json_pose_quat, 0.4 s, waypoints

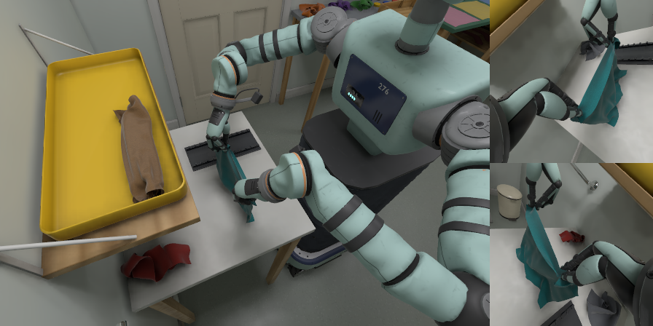R 477 -83 188, -14 9 -99, 86 50 -7, 0, tips 13 33 105, 21 41 105, 3 42 105. L 476 90 188, -13 -9 -99, -86 50 7, 0, tips 14 -33 106, 14 -45 106, 4 -41 104. Base. Camera 613 335 709, -26 -53 -80, -91 41 3
{"right": {"position": [0.477, -0.083, 0.188], "rotation": [0.081, -0.498, -0.863, -0.004], "gripper": 0.000, "thumb": [0.013, 0.033, 0.105], "index": [0.021, 0.041, 0.105], "middle": [0.003, 0.042, 0.105]}, "left": {"position": [0.476, 0.090, 0.188], "rotation": [0.081, 0.499, -0.863, 0.006], "gripper": 0.000, "thumb": [0.014, -0.033, 0.106], "index": [0.014, -0.045, 0.106], "middle": [0.004, -0.041, 0.104]}, "base": [0.000, 0.000, 0.000]}

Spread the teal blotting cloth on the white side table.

{"right": {"position": [0.511, -0.084, 0.155], "rotation": [0.079, -0.490, -0.868, -0.005], "thumb": [0.015, 0.050, 0.098], "index": [0.016, 0.030, 0.101], "middle": [0.004, 0.038, 0.103]}, "left": {"position": [0.511, 0.092, 0.156], "rotation": [0.084, 0.488, -0.869, -0.004], "thumb": [0.014, -0.053, 0.098], "index": [0.016, -0.031, 0.101], "middle": [0.004, -0.037, 0.102]}, "base": [0.001, 0.000, 0.000]}
